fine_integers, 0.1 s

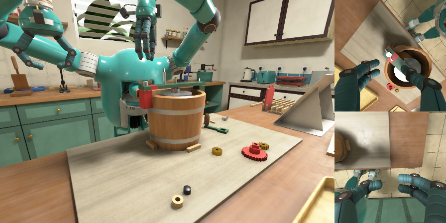R 431 -284 288, -2 -1 -100, 29 -96 0, 29, tips 0 -24 129, 12 22 131, -12 23 131. L 458 -12 332, 0 -1 -100, -85 52 0, 45, tips 0 32 146, 12 -31 146, -12 -30 146. Base. Camera 967 -123 296, -91 31 -28, 33 95 0
43099,-28401,28792,31033,4612,-283,2924,0,-2385,12946,1151,2238,13074,-1152,2259,13057,45785,-1156,33223,15359,-27330,141,4537,0,3163,14584,1152,-3137,14643,-1152,-3029,14635,0,0,0

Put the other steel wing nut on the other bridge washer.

43111,-28366,28731,31026,4613,-297,2929,0,-2404,12988,1152,2248,13066,-1151,2269,13048,45680,3005,33986,19507,-24552,143,4444,0,3096,14567,1151,-3071,14659,-1152,-3061,14645,-3,3,1
